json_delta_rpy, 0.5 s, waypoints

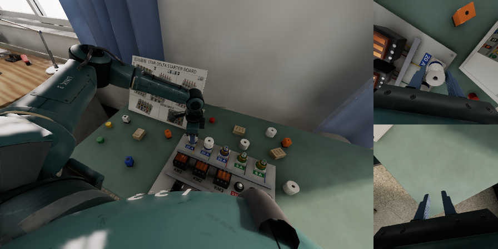R 300 -449 171, 0 1 -100, 94 -34 0, 29. L 464 170 52, 1 -1 -100, 95 31 0, 48. Base. Head 25 47. Camera 102 34 549, 62 29 -73, 42 -91 0

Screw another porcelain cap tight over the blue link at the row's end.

{"right": {"position": {"x": 0.0, "y": 0.0, "z": -0.1}}, "left": {"position": {"x": 0.0, "y": -0.2, "z": -0.1}, "rotation": {"roll": 0.0, "pitch": 0.5, "yaw": 42.0}, "grip": 0.09}, "base": {"forward": 0.0, "left": 0.1, "turn_left": 0.0}}
